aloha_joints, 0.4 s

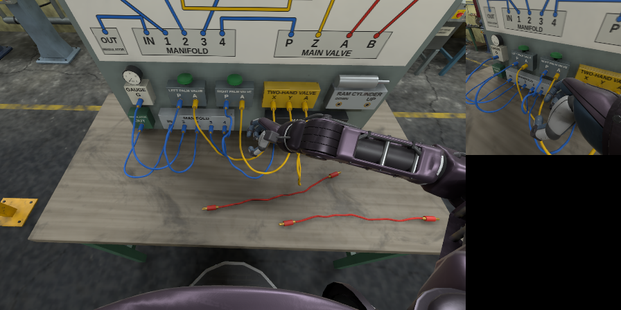R joints 63 53 -78 130 39 -52 92, 442 -30 1023, -3 57 -82, 100 9 2, 18, tips 14 18 91, 14 60 91, 5 37 62, -8 34 55, -18 33 50. Torso joints 736. Base. Head 2 56. Camera 122 1 1445, 56 2 -83, 3 -100 0
[1.101, 0.932, -1.365, 2.271, 0.688, -0.905, 1.597, 0.22, 0.014, 0.018, 0.091, 0.014, 0.060, 0.091, 0.005, 0.037, 0.062, -0.008, 0.034, 0.055, -0.018, 0.033, 0.050, 0.736, 0.000, 0.000, 0.000, 0.027, 0.978]

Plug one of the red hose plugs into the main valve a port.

[1.098, 0.953, -1.365, 2.269, 0.697, -0.883, 1.587, 0.22, 0.014, 0.018, 0.090, 0.014, 0.061, 0.091, 0.005, 0.037, 0.062, -0.008, 0.034, 0.056, -0.017, 0.033, 0.050, 0.736, -0.008, 0.050, 0.008, 0.027, 0.978]
